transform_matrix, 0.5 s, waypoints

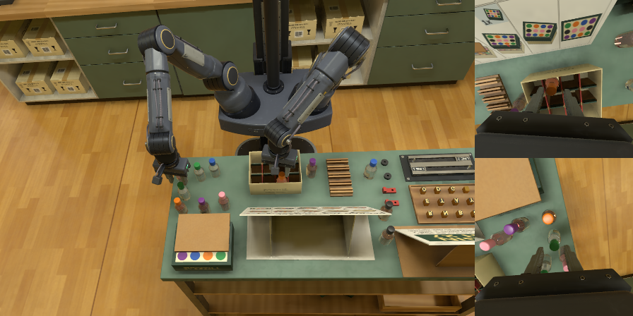R 460 -345 131, 0 0 -100, -19 -98 0, 40. L 430 10 121, 0 1 -100, -27 -96 -1, 40. Base. Camera 1120 -7 1255, -55 -10 -83, -2 99 -10
right matrix: 0.982 -0.191 0.002 0.460 -0.191 -0.982 -0.002 -0.345 0.003 0.001 -1.000 0.131; gripper: 0.040
left matrix: 0.964 -0.265 -0.002 0.430 -0.265 -0.964 0.013 0.010 -0.005 -0.012 -1.000 0.121; gripper: 0.040
base: 0.000 0.000 0.000

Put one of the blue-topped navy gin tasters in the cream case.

right matrix: 0.982 -0.191 0.003 0.460 -0.191 -0.982 -0.002 -0.345 0.003 0.001 -1.000 0.131
left matrix: 0.921 -0.390 -0.002 0.425 -0.390 -0.921 0.005 -0.105 -0.004 -0.004 -1.000 0.152
